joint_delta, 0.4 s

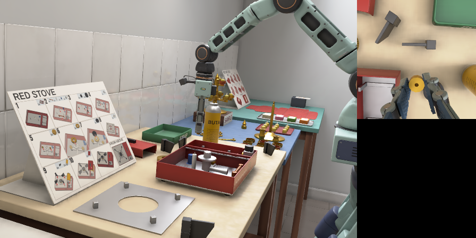R joints -1 42 -10 89 10 49 -32, 586 -53 925, 2 1 -100, 34 -94 0, 26. Torso joints 385. Base. Camera 110 1331 1236, 37 -91 -19, -92 -39 8

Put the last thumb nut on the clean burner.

R430421556581437497343489 T499 B500500500
